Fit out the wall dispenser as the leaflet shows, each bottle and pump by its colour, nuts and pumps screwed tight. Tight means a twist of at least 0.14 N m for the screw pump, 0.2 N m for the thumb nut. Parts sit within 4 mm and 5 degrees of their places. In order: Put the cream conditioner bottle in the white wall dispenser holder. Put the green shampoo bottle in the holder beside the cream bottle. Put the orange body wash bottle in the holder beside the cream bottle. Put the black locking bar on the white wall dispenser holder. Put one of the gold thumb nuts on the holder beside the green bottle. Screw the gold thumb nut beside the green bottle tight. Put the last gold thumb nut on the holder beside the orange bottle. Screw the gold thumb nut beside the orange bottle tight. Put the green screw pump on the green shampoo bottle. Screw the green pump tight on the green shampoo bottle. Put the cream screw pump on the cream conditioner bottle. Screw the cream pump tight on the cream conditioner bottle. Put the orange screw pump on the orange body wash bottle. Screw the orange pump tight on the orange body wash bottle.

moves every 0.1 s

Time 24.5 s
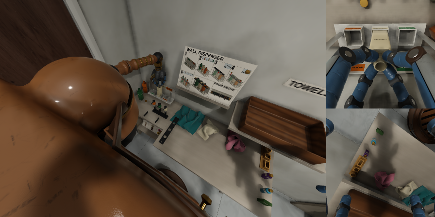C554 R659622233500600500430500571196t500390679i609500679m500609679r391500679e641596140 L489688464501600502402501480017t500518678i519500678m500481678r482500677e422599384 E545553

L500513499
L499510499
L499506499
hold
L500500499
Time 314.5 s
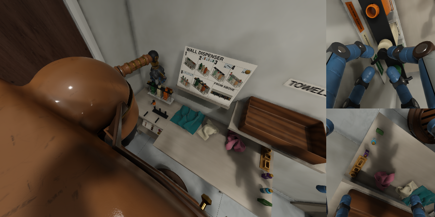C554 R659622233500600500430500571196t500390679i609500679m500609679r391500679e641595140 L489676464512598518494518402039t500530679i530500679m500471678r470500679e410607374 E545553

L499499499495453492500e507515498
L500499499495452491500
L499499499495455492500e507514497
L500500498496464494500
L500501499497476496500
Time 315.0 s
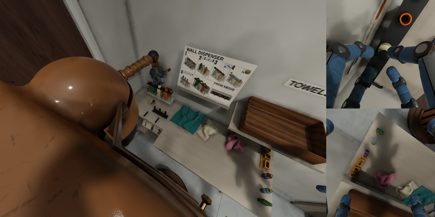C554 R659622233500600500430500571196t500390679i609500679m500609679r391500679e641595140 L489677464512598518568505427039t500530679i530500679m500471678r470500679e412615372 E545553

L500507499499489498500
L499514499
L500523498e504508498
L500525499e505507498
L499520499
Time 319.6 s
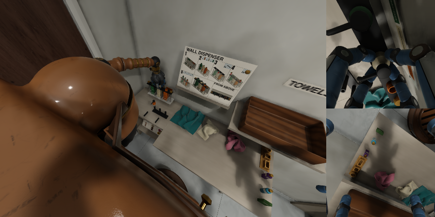C554 R659622233500600500430500571196t500390679i609500679m500609679r391500679e641596140 L489690464509599513514486598026t500524678i522497678m496478678r477503679e414589383 E545553

hold
L499499499500496499500t499486493i484512492m511517491r523490486
L500499499500490498500
L500499499499488498500t499486492m511517491r523489485
L499499500499489498500
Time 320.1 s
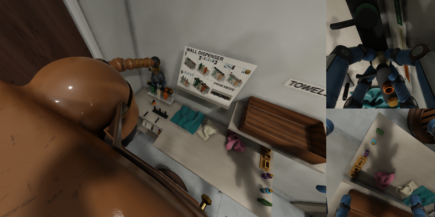C554 R659622233500600500430500571196t500390679i609500679m500609679r391500679e641596140 L490690464509599513501487599026t500524679i523500678m499478678r477501679e414589382 E545553

L499499500500491498500
L499499499500493499500t499486492m506517492r521494488
L499499499500496499500
Lt499485492r519498489
hold
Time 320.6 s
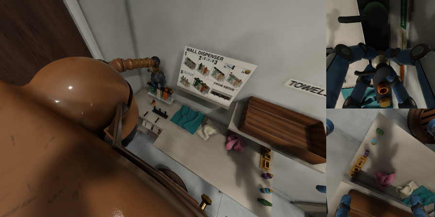C554 R659622233500600500430500571196t500390679i609500679m500609679r391500679e641596140 L490690464509599513488488599026t500524679i524502679m502478678r479497678e413590382 E545553

Lt499485492i481506490m504516491r519499489
Lt499487492i483504491m503515492r517499490
Lt500494497i492503497m501507497r508499496
Lt500501500i500500501m500500501r500499500
Li501500500m500499500r499499500
Lt500501500i501500500m501498500r499499500
Lt500501499i502501499m501498499r498500499
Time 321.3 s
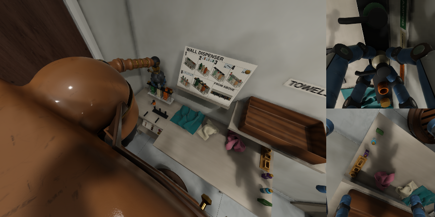C554 R659622233500600500430500571196t500390679i609500679m500609679r391500679e641596140 L489690464509599513489488599031t500527679i527501679m501476679r476498678e413590382 E545553

Lt500503499i504501499m501496499r497500499
hold
Li502500500m500497500r497500500
Lm500498501
L500500499
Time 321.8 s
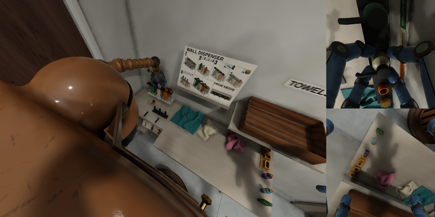C554 R659622233500600500430500571196t500390679i609500679m500609679r391500679e641596140 L489690464509599514489487599038t500529678i530502679m502472678r473498678e413590382 E545553

Li500499500m499499500r499501500
Lt500500501m499499500r499502501
Li500498500m499499500r498502501
hold
Lt500501500i501499500m499498501r498501501
L499496499t500502500i502500500m499497501r497500501
L499492498r498500500
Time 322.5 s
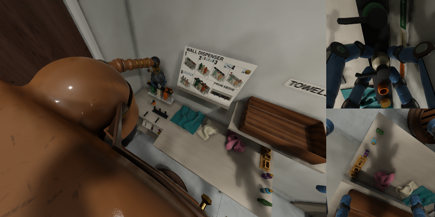C554 R659622233500600500430500571196t500390679i609500679m500609679r391500679e641596140 L489690464509599514489487599041t500531679i531500679m500470679r470500679e413590382 E545553

L499486498m500499500
L499481498e499488502
L499477497500498500500
L499476496499495500500
L499478494499492499500
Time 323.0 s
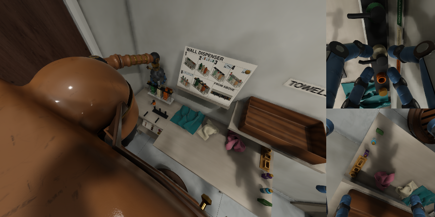C554 R659622233500600500430500571196t500390679i609500679m500609679r391500679e641596140 L489680463509599514485488598043t500531679i532500679m500469679r469500679e411584382 E545553

L498482493499490499500
L497488491498487499500
L496492491497484499500e499496500
L496495490497482498500e497495499
L497495489498482498500e496498498
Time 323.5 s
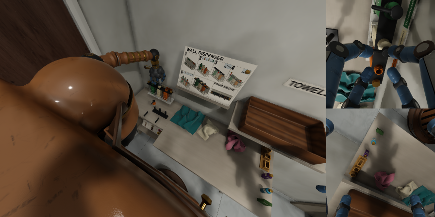C554 R659622233500600500430500571196t500390679i609500679m500609679r391500679e641595140 L488674459508599513459492591043t500531679i532500679m500469679r469500679e407581380 E545553

L497495488498482498500e497502498
L497496488497482498500e497501498
L496496489497482498500
L496496489498482499500
L496496490498482499500
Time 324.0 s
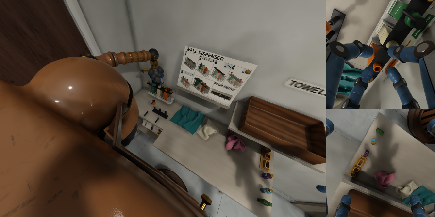C554 R659622233500600500430500571196t500390679i609500679m500609679r391500679e641595140 L486672453507599511430497571043t500531679i532500679m500469679r469500679e403581378 E545553

L497497489498482498500
L497497490498482498500
L497498490497482499500e499500499
L497498490497482499500e501498501
L498498491498482499500
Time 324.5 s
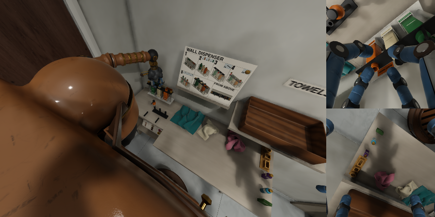C554 R659622233500600500430500571196t500390679i609500679m500609679r391500679e641596140 L484671448506599509409501542043t500531679i532500679m500469679r469500679e401582376 E545553

L498499491498482499500
L497499491498482499500
L497499491498482499500
L498499491498482499500
L498499491498483499500e499501499
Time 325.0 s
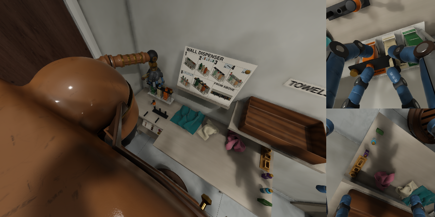C554 R659622233500600500430500571196t500390679i609500679m500609679r391500679e641596140 L483671444505600508400504508043t500531679i532500679m500469679r469500679e399584374 E545553

L498499492499483499500e499501499
L498499492499482499500e499502499
L497499491498482499500
L497499491498482499500
L497499492498482499500
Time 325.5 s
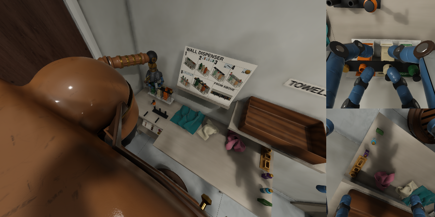C554 R659622233500600500430500571196t500390679i609500679m500609679r391500679e641595140 L482671439504600507404506473043t500531679i532500679m500469679r469500679e396585372 E545553

L497500492498482500500
L498500492499482500500
L498501492499482500500e499501499
L497501491498482499500
L497500492498482499500
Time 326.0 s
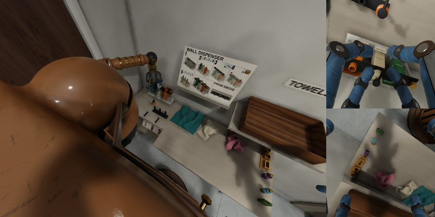C554 R659622233500600500430500571196t500390679i609500679m500609679r391500679e641595140 L481672435503600505419505441043t500531679i532500679m500469679r469500679e395587371 E545553

L497500492499482500500
L497500492499482500500
L498500492499482500500
L498501491499482500500e500503499
L498501491498482500500
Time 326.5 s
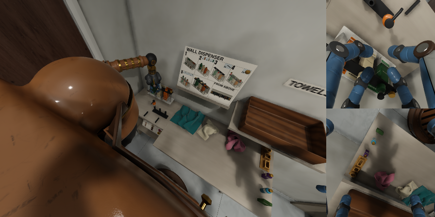C554 R659622233500600500430500571196t500390679i609500679m500609679r391500679e641596140 L480672431502600504445504417043t500531679i532500679m500469679r469500679e394590369 E545553

L497502491498482500500
L497502490499481500500
L497502489499481500500
L497503489499482500500e499507497
L498503489499483500500e498505497
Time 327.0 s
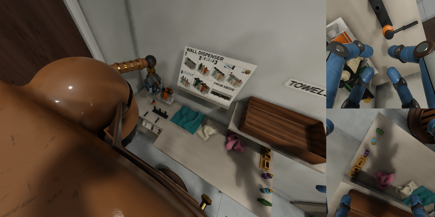C554 R659622233500600500430500571196t500390679i609500679m500609679r391500679e641596140 L478674426501600502478502403043t500531679i532500679m500469679r469500679e392594366 E545553

L498503490499482500500e499506497
L497503490499482500500
L497503490499483500500
L498502491499486500500
L498501493500488501500
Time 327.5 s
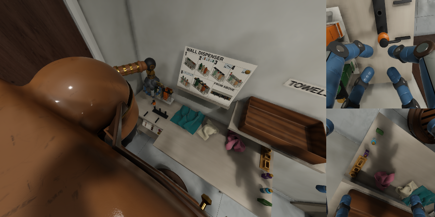C554 R659622233500600500430500571196t500390679i609500679m500609679r391500679e641596140 L477676421501600500510500400043t500531679i532500679m500469679r469500679e390598363 E545553

L498501495500491501500
L499501496499494500500
L500500497
hold
hold
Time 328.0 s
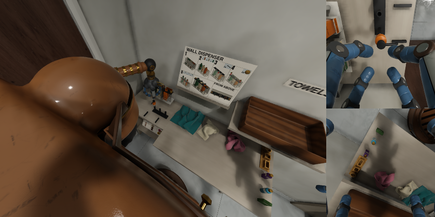C554 R660622233500600500430500571196t500390679i609500679m500609679r391500679e641596140 L477677420500600499520499402043t500531679i532500679m500469679r469500679e390600362 E545553

L499504498501500500500
L499510498
L500515498501499499500e501505499
L500519498e501508498
L499523498501500499500e502513496
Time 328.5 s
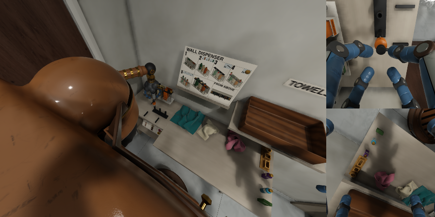C554 R659622233500600500430500571196t500390679i609500679m500609679r391500679e641595140 L477684419501600501521501402043t500531679i532500679m500469679r469500679e390602361 E545553

L500525498502500499500e504515496
L500525498e504514497
L500524498e505513498
L500521499e505511499
L500518500
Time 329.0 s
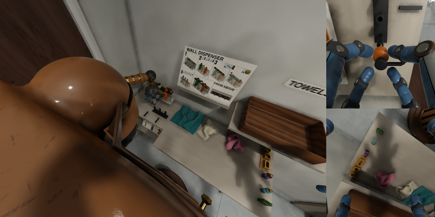C554 R660622233500600500430500571196t500390679i609500679m500609679r391500679e641595140 L477698419501600502521502402043t500532679i532500679m500469679r469500679e392609359 E545553

L499514499
L500511499
L500507499
L500504499
L499501499
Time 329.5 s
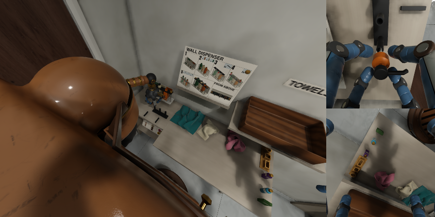C554 R659622233500600500430500571196t500390679i609500679m500609679r391500679e641595140 L477703419501600502521502402043t500532679i532500679m500469679r469500679e393613358 E545553

L499500499
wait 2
Lt500494500i495500500m500506500r505500500
Lt500489500i489500500m500511500r511500500
Lt500497499i496500499m500505499r504500499
Lt500492496i489500495m500512495r511500495
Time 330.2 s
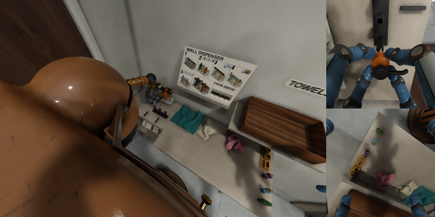C554 R660622233500600500430500571196t500390679i609500679m500609679r391500679e641595140 L477703419501600502521502402030t500524679i525500679m500475680r475500679e393613358 E545553

Lt500488493i484500491m500518490r517500491
Lt500486493i481500490m500520489r519500490
L499498499i483500491r518500491
L499495499t500490495i486500493m499516492r514500493
L499489499t500492496i489500495m499512494r511500495
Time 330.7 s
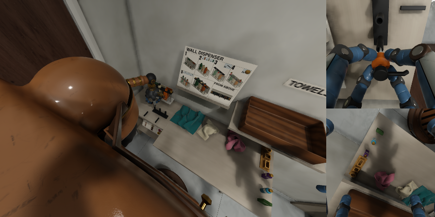C554 R659622233500600500430500571196t500390679i609500679m500609679r391500679e641595140 L477702419501600502521502402026t500523678i523500677m500477678r477500677e392612358 E545553

L500482499
L500473499e497486505
L499465498e496481506
L499462499500502500500t500491496i488500495m499514494r513500494e497480507
L501463500500505500500t500489495i486500493m499516492r515500493e498480508
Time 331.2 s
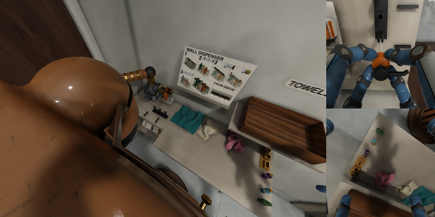C554 R660622233500600500430500571196t500390679i609500679m500609679r391500679e641596140 L477687419501600503519502402027t500523678i523500677m500477678r477500678e390605360 E545553

L502466501500508500500t500488494i484500492m499518490r517500491
L503473502499511500500t500487493i483500491m499519489r518500490
L504480504499514501500
L505486505500516501500m499518490
L505489506500518500500
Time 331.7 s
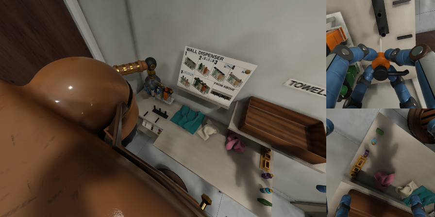C554 R660622233500600500430500571196t500390679i609500679m500609679r391500679e641595140 L479673421501600502497502400026t500523678i523500677m500477678r477500677e390596364 E545553

L505491506500518500500e506486510
L505491505500518500500e506485510
L505490505500519500500e507490509
L506490505500519500500e508492509
L506491505501518501500
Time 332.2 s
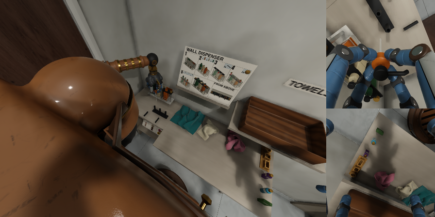C554 R659622233500600500430500571196t500390679i609500679m500609679r391500679e641596140 L483669425502600502461502408026t500523678i523500677m500477678r477500677e393589368 E545553

L505491505501518501500
L505491505500518500500
L505491505500518500500
L504492505501518500500
L504493504501518500500e507492507
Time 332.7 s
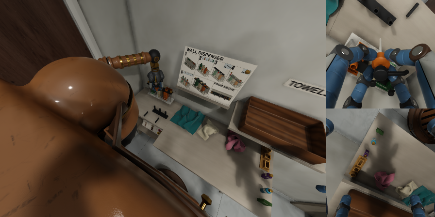C554 R659622233500600500430500571196t500390679i609500679m500609679r391500679e641596140 L486664428501600502432502427026t500523678i523500677m500477678r477500677e396586372 E545553

L505494503500518501500e508491508
L505495503500519501500e507492507
L505495504500519500500e508494507
L504495504500518500500e507495506
L504494503500518500500e507494506
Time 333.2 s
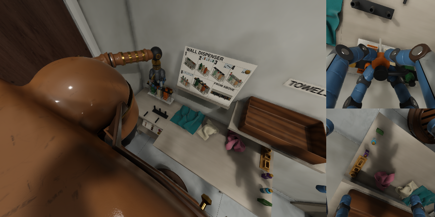C554 R659622233500600500430500571196t500390679i609500679m500609679r391500679e641596140 L488662431501600501410501456026t500523678i523500677m500477678r477500677e399581375 E545553

L504494503501518500500
L504495503501518500500
L504495503500518500500
L504495504500518501500
L504495504500519501500
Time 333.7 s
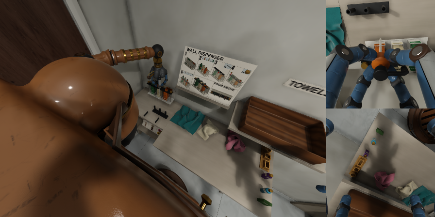C554 R659622233500600500430500571196t500390679i609500679m500609679r391500679e641596140 L491659433501600501401501490026t500523678i523500677m500477678r477500677e402579377 E545553

L505495503500519500500e508494506
L505495504501518500500e508493506
L505494505501518500500e507495505
L506494506500518500500e509496506
L507494507500518500500
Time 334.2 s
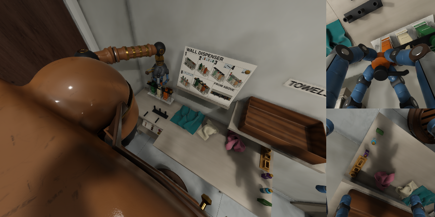C554 R659623233500600500430500571196t500390679i609500679m500609679r391500679e641596140 L494657436501600501403501526026t500523678i523500677m500477678r477500677e405576380 E545553

L508494508500518500500i483501491r517501491
L508494509501518500500
L509494509501519500500
L509494509501519501500
L508495509501518501500e514495508
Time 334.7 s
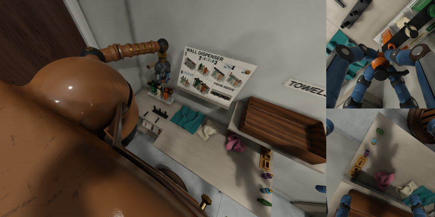C554 R659623233500600500430500571196t500390679i609500679m500609679r391500679e641596140 L499655442501600501419500558026t500523678i523501677m500477678r477500677e411575383 E545553

L507496509500518500500e513496507
L506497508500518500500e512499506
L506498507501518500500e512500506
L505500507501518500500e510499505
L505500507500518500500e512498506
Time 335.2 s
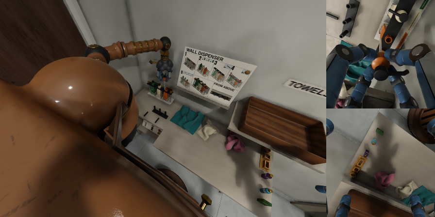C554 R659623233500600500430500571196t500390679i609500679m500609679r391500679e641596140 L503654447501600501444499583026t500523678i523501677m500477678r477500677e417573386 E545553

L505500507500518500500
L504500507501518500500
L503500506501516500500
L503499505501512500500
L502499503500509500500
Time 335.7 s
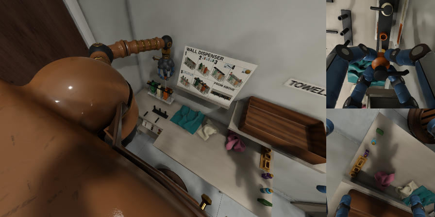C554 R659622233500600500430500571196t500390679i609500679m500609679r391500679e641595140 L505654451501600501472499596026t500523678i523501677m500477678r477500677e421573388 E545553

L501499502500507500500
Lt500489494i487501493m499515492r514501492
L500499499501501500500t500490495i489501495m499513494r512501494
Lt500491495i490501495m499512494
L499499499500500500500
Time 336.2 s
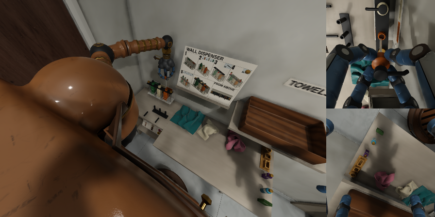C554 R659622233500600500430500571196t500390679i609500679m500609679r391500679e641595140 L506654451501600501479499598026t500523678i523501678m500477678r477500677e421573388 E545553

hold
hold
L500502499
L501504500
L501507500
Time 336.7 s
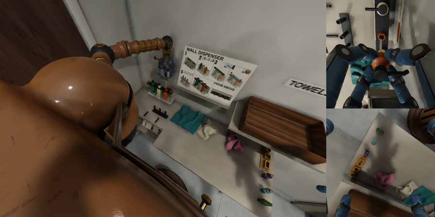C554 R659622233500600500430500571196t500390679i609500679m500609679r391500679e641595140 L506655452501600501479499598026t500523678i523501678m500477678r477501677e422574388 E545553

L501511500e506504502
L501516500
L500520499
L500525499501500499500
L499529500
